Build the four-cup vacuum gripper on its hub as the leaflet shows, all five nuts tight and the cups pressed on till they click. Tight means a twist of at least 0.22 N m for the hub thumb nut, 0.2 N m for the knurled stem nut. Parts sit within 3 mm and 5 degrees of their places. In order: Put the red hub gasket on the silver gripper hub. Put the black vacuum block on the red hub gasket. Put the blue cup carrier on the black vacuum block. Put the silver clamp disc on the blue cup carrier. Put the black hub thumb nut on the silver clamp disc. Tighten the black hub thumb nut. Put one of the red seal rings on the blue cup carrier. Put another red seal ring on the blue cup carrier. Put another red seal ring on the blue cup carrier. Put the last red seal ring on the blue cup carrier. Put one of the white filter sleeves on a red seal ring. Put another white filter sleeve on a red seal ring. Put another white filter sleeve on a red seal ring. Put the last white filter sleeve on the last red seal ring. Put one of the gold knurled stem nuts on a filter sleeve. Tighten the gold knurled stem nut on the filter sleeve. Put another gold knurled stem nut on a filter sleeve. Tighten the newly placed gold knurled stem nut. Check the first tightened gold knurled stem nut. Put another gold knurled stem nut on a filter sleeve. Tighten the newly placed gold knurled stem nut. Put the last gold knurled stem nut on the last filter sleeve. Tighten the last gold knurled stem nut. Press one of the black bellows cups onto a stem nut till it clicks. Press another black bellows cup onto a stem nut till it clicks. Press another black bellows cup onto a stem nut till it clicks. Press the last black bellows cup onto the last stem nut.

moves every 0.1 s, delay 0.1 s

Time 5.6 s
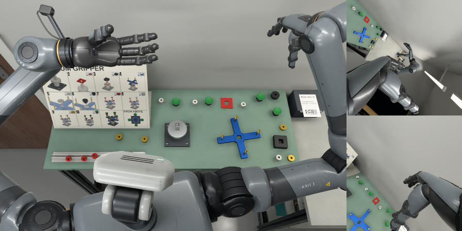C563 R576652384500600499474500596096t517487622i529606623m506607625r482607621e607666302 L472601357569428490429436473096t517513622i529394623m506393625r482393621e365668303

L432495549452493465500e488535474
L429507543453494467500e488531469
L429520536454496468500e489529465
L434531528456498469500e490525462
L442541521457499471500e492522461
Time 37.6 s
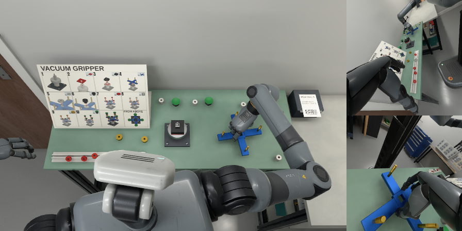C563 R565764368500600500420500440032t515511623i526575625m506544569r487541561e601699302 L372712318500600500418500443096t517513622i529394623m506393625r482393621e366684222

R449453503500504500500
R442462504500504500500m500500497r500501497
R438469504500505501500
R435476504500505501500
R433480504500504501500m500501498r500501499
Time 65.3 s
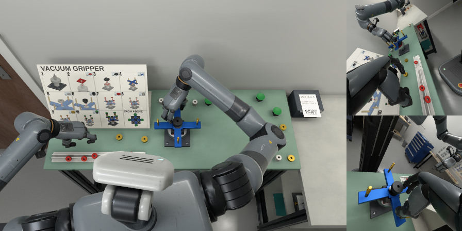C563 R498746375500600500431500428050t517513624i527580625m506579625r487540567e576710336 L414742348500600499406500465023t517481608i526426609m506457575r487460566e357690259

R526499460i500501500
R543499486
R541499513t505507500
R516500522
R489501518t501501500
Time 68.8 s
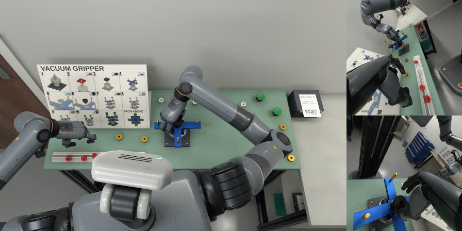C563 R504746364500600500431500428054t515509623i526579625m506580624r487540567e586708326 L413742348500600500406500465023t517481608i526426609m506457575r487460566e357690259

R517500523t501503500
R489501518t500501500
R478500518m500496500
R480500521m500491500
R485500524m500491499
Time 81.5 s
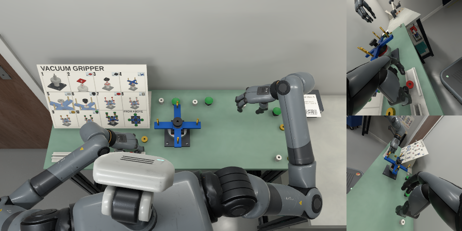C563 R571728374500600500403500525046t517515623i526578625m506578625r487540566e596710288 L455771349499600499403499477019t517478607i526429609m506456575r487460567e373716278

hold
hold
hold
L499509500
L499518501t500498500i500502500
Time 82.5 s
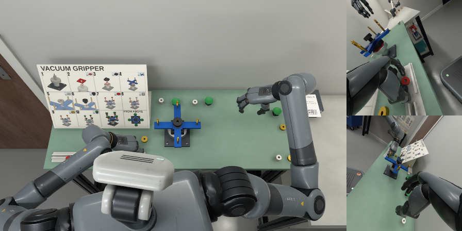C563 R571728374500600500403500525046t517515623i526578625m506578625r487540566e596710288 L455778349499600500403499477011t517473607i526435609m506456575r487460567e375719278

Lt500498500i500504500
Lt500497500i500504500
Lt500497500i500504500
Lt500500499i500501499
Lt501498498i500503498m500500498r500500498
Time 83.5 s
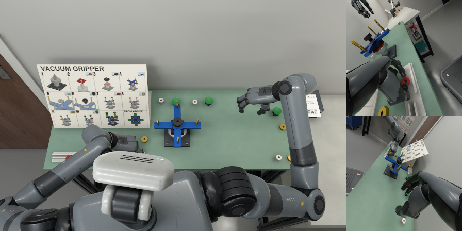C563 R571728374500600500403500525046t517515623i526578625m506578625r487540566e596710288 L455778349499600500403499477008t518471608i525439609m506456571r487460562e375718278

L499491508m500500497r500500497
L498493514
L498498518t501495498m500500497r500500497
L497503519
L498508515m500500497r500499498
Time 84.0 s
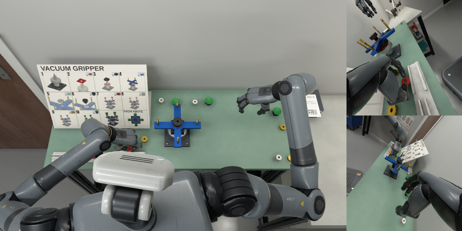C563 R571728374500600500403500525046t517515623i526578625m506578625r487540566e596710288 L454775357499600499403499477007t517471608i525439609m506456566r487460558e376718283

L499512509
L499512504
L500509501m500499498r500499499
L500505499
L500500500
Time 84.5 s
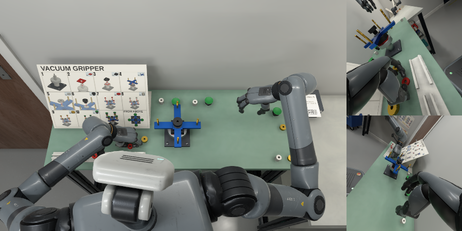C563 R571728374500600500403500525046t517515623i526578625m506578625r487540566e596710288 L453780359500600499403499477008t516471607i525439609m506455563r487458557e378719285

L500491500
L500478500
L503461502500499500500
L507449505500498500500
L514444509500498500500
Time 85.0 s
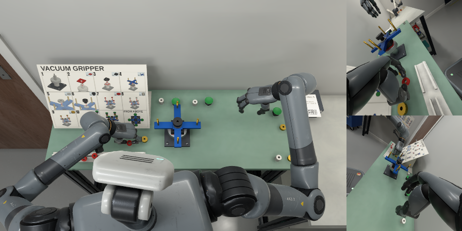C563 R571728374500600500403500525046t517515623i526578625m506578625r487540566e596710288 L455765360500600500403500476008t516471608i525439609m506455563r487458557e375715287

R500500500 L520443513500498500500
L527447518500498500500
L534452522499497500500
L539458526499497500500
L543464528500497499500
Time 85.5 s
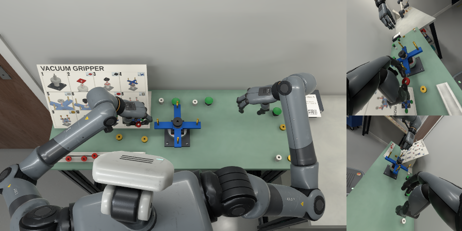C563 R571728374500600500403500525046t517515623i526578625m506578625r487540566e596710288 L470737371499600499404499471008t516471608i525439609m506455563r487458557e383709306

L547471530501497499500
L550479531501497500500
L551489532
L549499531501498500500
L538512524501498499500
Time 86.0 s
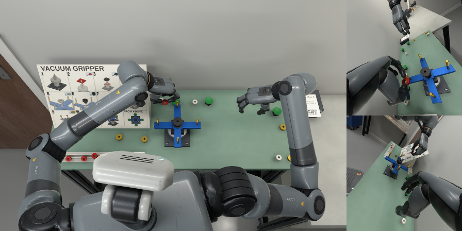C563 R571728374500600500403500525046t517515623i526578625m506578625r487540566e596710288 L497728387499600499406499467008t516471608i525439609m506455563r487458557e407701326

L525521516501498499500
L511522508
L502517502
L498511500
Lt503495498r500499500
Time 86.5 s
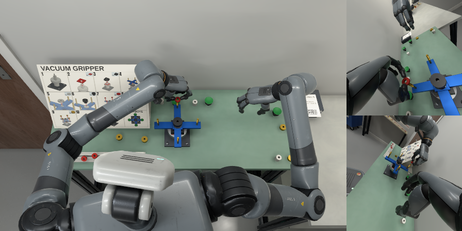C563 R571728374500600500403500525046t517515623i526578625m506578625r487540566e596710288 L504737392500600499406499465008t516471608i525439609m506455563r487458557e414703327

hold
L500501500
hold
hold
hold
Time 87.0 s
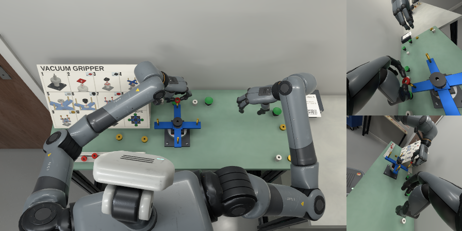C563 R571728374500600500403500525046t517515623i526578625m506578625r487540566e596710288 L503737392500600500406500465008t518471608i525439609m506455563r486457557e414703327

L500504500
L501507501
L501509501
L501508500
L500505499
hold
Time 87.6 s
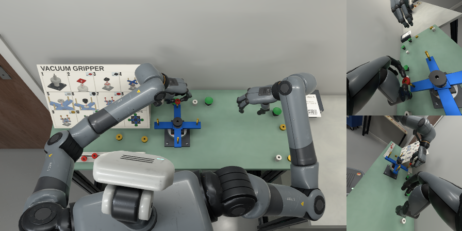C563 R571728374500600500403500525046t517515623i526578625m506578625r487540566e596710288 L504741392500600500406500465008t518471608i525439609m506455563r486457557e414704326

hold
hold
L500507500
L500516500
L500522500
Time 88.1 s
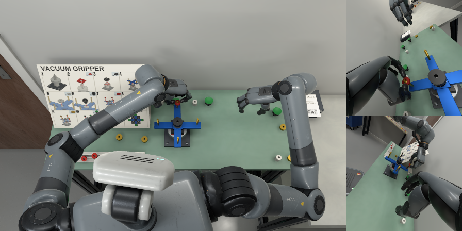C563 R571728374500600500403500525046t517515623i526578625m506578625r487540566e596710288 L504744392500600500406500465008t518471608i525439609m506455563r486457557e415706326

L500524499
L500519499t500495498
L500513500t500496499i499504498
Lt500499499i500501499
Lt501501500i500499500
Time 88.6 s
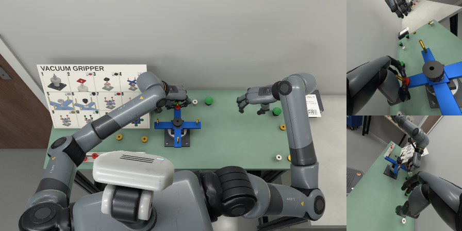C563 R571728374500600500403500525046t517515623i526578625m506578625r487540566e596710288 L504753392500600500406500465009t517472608i525438609m506455563r486457557e416708324

Lt501502500i500498500
Lt501503500i500498500
Lt500503500i500497500
Li501496500m500501505r500502504
Lm500500506r500501505
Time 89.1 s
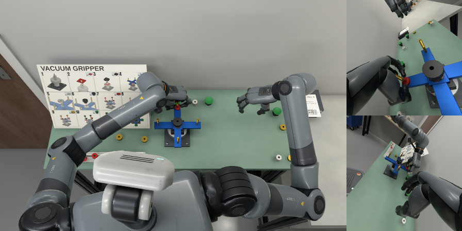C563 R571728374500600500403500525046t517515623i526578625m506578625r487540566e596710288 L504753392500600500406500465014t518475608i526435609m506455564r486457557e416708324

Lm500500506r500501505
L500500500m500500506r500501505
Lt499499500m500500505r500501505
Lm500501505r500501504
hold
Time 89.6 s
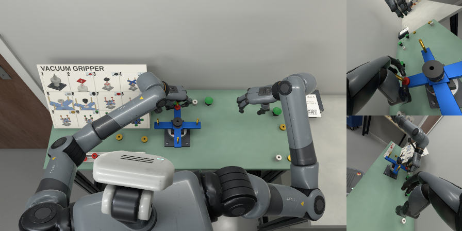C563 R571728374500600500403500525046t517515623i526578625m506578625r487540566e596710288 L504753392500600500406500465014t517475608i526433609m506456573r487459566e416708324

L500498499
L500488500
L499476500t500503500i500497500
L499467500
L496464498500501500500i500497500
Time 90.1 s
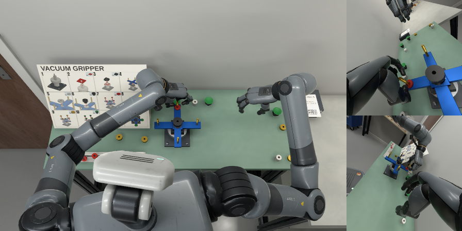C563 R571728374500600500403500525046t517515623i526578625m506578625r487540566e596710288 L504744392500600500406500465016t517476608i526431609m506456575r487460566e414706325

L484470492500503500500
L470481485500505500500
L454492478500508500500
L444500472499510500500
L440506469499512500500
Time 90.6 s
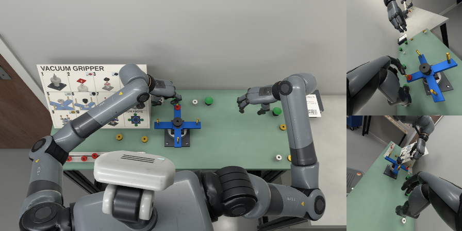C563 R571728374500600500403500525046t517515623i526578625m506578625r487540566e596710288 L486735383500600501403500476018t517477608i526429609m506456575r487460566e398706319

L440510469499514500500
L442514470499515501500
L442516470499515501500
L442518470499516500500
L442520470499516500500
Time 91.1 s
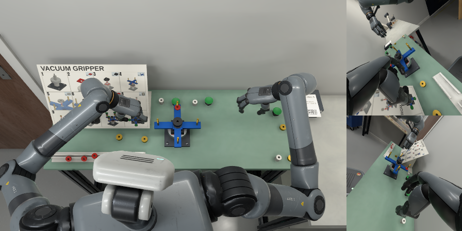C563 R571728374500600500403500525046t517515623i526578625m506578625r487540566e596710288 L454742366500600501400500503018t517477608i526429609m506456575r487460566e377707299

L443523471499515501500
L444526472498514501500
L446530473498513500500
L450533475499512500500
L460537479499509500500
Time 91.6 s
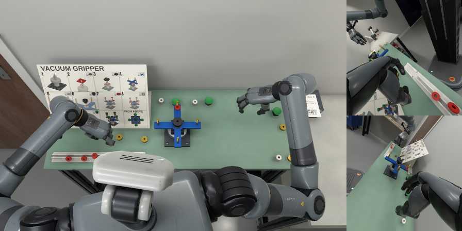C563 R571728374500600500403500525046t517515623i526578625m506578625r487540566e596710288 L425756351500600500404500528018t517477608i526429609m506456575r487460566e366705281

L472537485500507500500
L486530492
L496520498
L500511500
L500504500
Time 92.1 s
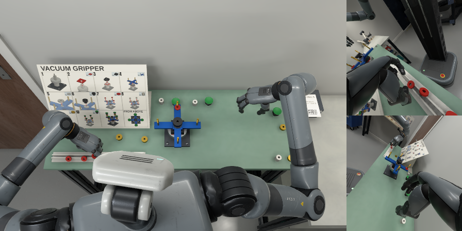C563 R571728374500600500403500525046t517515623i526578625m506578625r487540566e596710288 L418770347501600500406501533018t517477608i526429609m506456575r487460566e366707277

L500501500
hold
hold
L500508500
L500516500t501497500i500503500
L500517499t500495500i499505500
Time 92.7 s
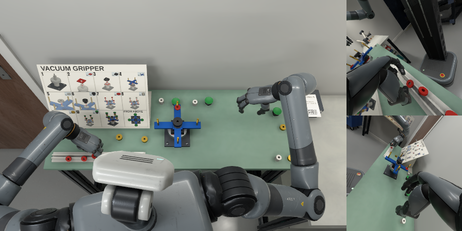C563 R571728374500600500403500525046t517515623i526578625m506578625r487540566e596710288 L418773347500600500406500533018t517477608i526429609m506456575r487460566e367709277

L499513500e501501502
L499507500t500497500i500505500
Li499505500
Lt500499500i499505500
Lt500498500i499505500
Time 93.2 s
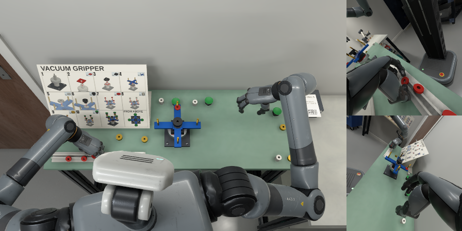C563 R571728374500600500403500525046t517515623i526578625m506578625r487540566e596710288 L418777347500600500406500533009t517472608i525437609m506456575r487460566e367709278

Lt500501500i500501500
L500500500t501499499i500502499m500500499
Lt501497498i500503497m500500497r500500497
Li500503498
Lt500496499i500504499m500500497r500500497
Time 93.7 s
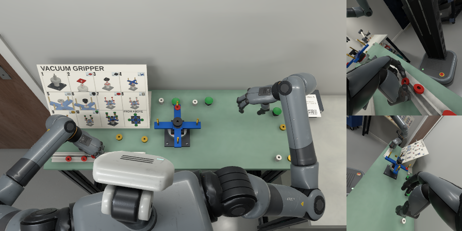C563 R571728374500600500403500525046t517515623i526578625m506578625r487540566e596710288 L418777347500600500406500533008t518472607i525439609m506456573r487460565e367709277

Lm500500497r500500497
L500498500m500500497r500500497
L501489500m500500497
L504477501500499500500t501495499i500505498m500500497r500499498
L517465504499496501500
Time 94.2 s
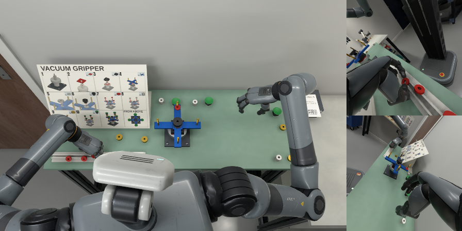C563 R571728374500600500403500525046t517515623i526578625m506578625r487540566e596710288 L418774347500600500406500533007t517471608i525440609m506456569r487460561e366707277

L532458507499493501500t501494498m500500497r500499498
L545458510500491500500
L553464512500490499500m500499498r500499498
L558469513500489500500
L559473514500488500500
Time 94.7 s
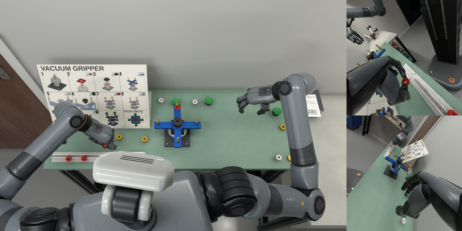C563 R571728374500600500403500525046t517515623i526578625m506578625r487540566e596710288 L439753352500600500402500519007t517471608i525440609m506456565r487458558e370708287

L560476514500487499500i499506497m500499499r500499499
L562478514500486499500
L562480514500486500500
L562482514501486500500
L563484514501487499500
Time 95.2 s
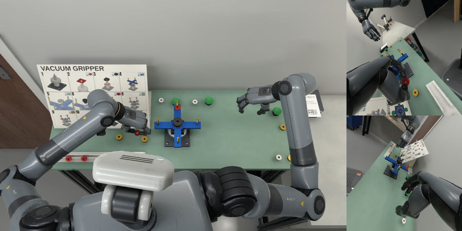C563 R571728374500600500403500525046t517515623i526578625m506578625r487540566e596710288 L473741360499600499400499494007t517471608i525440609m506455564r486457557e385711306

L563485515501487499500
L564486515501488499500
L563489515501489500500
L560492514501490500500
L554495512501492499500e540483523
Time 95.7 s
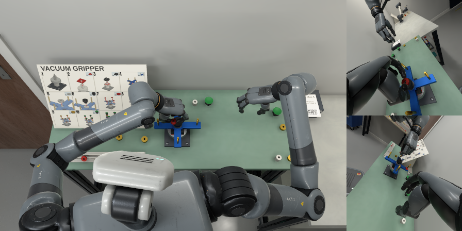C563 R571728374500600500403500525046t517515623i526578625m506578625r487540566e596710288 L507734369499600499404499472007t517471608i525440609m506455564r486457557e411709322

L541499510501495499500e529482517
L527504508501496499500
L513510504
L503513501
L499510501
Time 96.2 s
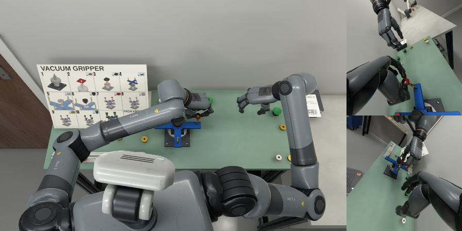C563 R571728374500600500403500525046t517515623i526578625m506578625r487540566e596710288 L523735372500600500406500465007t517471608i525440609m506455564r486457557e420705327

hold
hold
hold
hold
L500504499
L501508499
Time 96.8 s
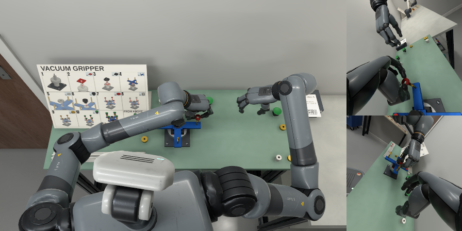C563 R571728374500600500403500525046t517515623i526578625m506578625r487540566e596710288 L523737373500600500406500465007t517471608i525440609m506455564r486457557e420706326

L502509500
L501508500
hold
hold
hold
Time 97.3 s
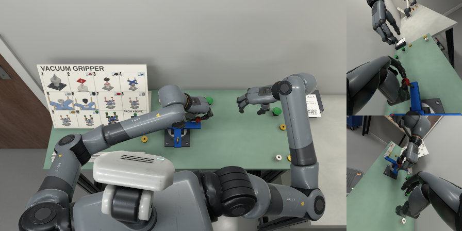C563 R571728374500600500403500525046t517515623i526578625m506578625r487540566e596710288 L524741372500600500406500465007t517471608i525440609m506455564r486457557e421707326

L500508500
L500516500
L500522499
L500523499
L500520500
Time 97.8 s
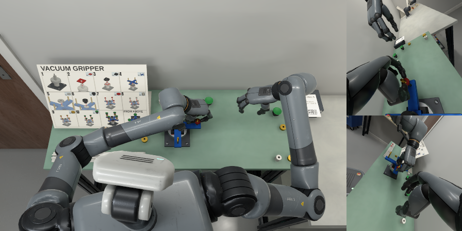C563 R571728374500600500403500525046t517515623i526578625m506578625r487540566e596710288 L524748372500600500406500465007t517471608i525440609m506455564r486457557e421710324

L500513500500500500500t501496498i499504498
Lt501499499i500501499
Lt500501500i500499500
Lt500502500i500499500
Lt500503500i500498500
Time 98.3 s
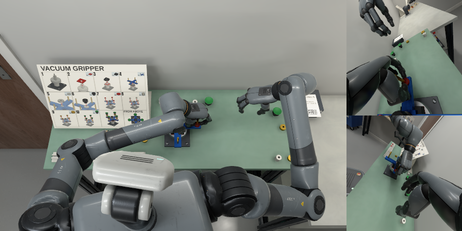C563 R571728374500600500403500525046t517515623i526578625m506578625r487540566e596710288 L524753372500600500406500465008t517472608i525440609m506455564r486457557e421711323

Lt500503500i500497500
Li500495500m500501502r500501501
Lt500499500m500501505r500501505
Lm500500506
Lm500500506r500501505
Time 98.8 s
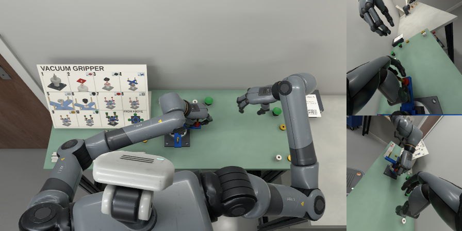C563 R571728374500600500403500525046t517515623i526578625m506578625r487540566e596710288 L524753372500600500406500465013t517474608i526435609m506456567r487458560e421711323

Lm500500505r500501505
Lt501500500m500501504r500501504
Lm500501503r500501503
L500498500
L500487500m500500501
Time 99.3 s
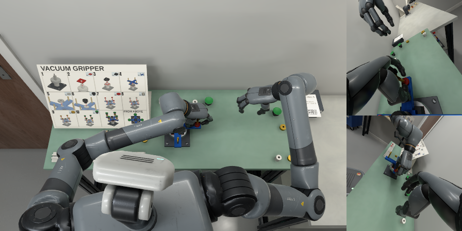C563 R571728374500600500403500525046t517515623i526578625m506578625r487540566e596710288 L524753372500600500406500465012t517473608i526434609m506456574r487459566e421711323

L500475500t500502500i500497500
L498466500t500505500i501495500
L494464499
L479472496
L461482493500501500500
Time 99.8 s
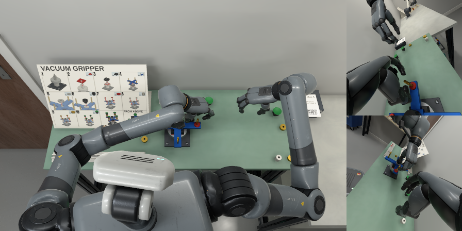C563 R571728374500600500403500525046t517515623i526578625m506578625r487540566e596710288 L522738372500600500406500465018t518478608i526430609m506456575r487460566e417707325

L445491489
L435497487499502501500
L431503486499502501500
L431506485499502501500
L432508485499502501500
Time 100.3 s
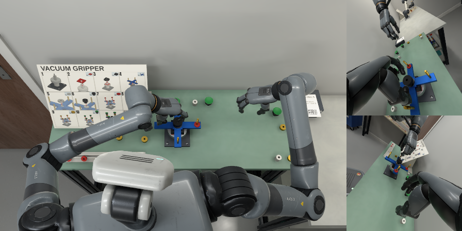C563 R571728374500600500403500525046t517515623i526578625m506578625r487540566e596710288 L490735366500600500406500467019t518478608i526429609m506456575r487460566e389709311

L431510486499502501500
L431511486499503500500
L432512486
L432514486499502501500
L432516486499502501500
